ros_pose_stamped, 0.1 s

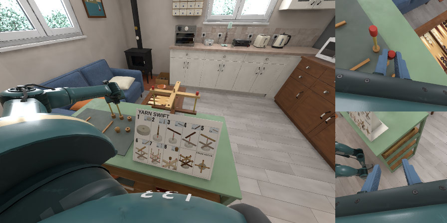R 500 -405 346, 12 73 -68, 99 -16 0, 48. L 431 701 181, 27 62 -74, 91 -40 -1, 16. Base. Head 34 40. Camera 100 47 622, 64 43 -64, 56 -83 0
right_pose: {position: {x: 0.4999, y: -0.4053, z: 0.3464}, orientation: {x: -0.699, y: -0.591, z: -0.306, w: 0.261}}
right_gripper: {position: 0.0475}
left_pose: {position: {x: 0.4311, y: 0.7006, z: 0.1806}, orientation: {x: -0.783, y: -0.507, z: -0.300, w: 0.201}}
left_gripper: {position: 0.0161}
base: {forward: 0.0000, left: 0.0000, turn_left: 0.000}
head: {pan: 0.590, tilt: 0.699}

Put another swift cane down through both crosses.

left_pose: {position: {x: 0.4311, y: 0.7006, z: 0.1866}, orientation: {x: -0.783, y: -0.507, z: -0.299, w: 0.201}}
left_gripper: {position: 0.0003}
base: {forward: -0.0002, left: 0.0002, turn_left: 0.000}
head: {pan: 0.589, tilt: 0.699}
